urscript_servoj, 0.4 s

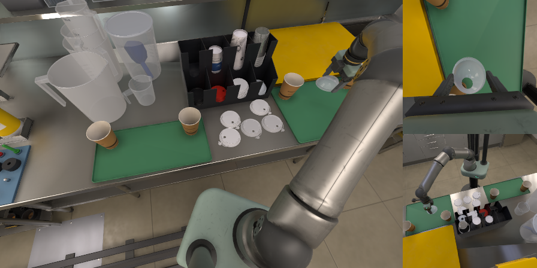R joints 12 48 -3 62 3 63 47, 709 -155 149, 13 -2 -99, -87 -47 -10, 76. Torso joints 497. Base. Head 20 60. Camera -5 173 671, 46 17 -87, 35 -94 0
servoj([0.2067, 0.8339, -0.0488, 1.0761, 0.0543, 1.1059, 0.8194])
rq_move(79)
set_torso([0.497])
set_base([0.000, 0.000, 0.0000])
set_head([0.3550, 1.0518])

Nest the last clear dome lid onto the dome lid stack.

servoj([0.1135, 0.6771, 0.0016, 1.2754, 0.0391, 1.0769, 0.9202])
rq_move(86)
set_base([0.000, 0.000, 0.0004])
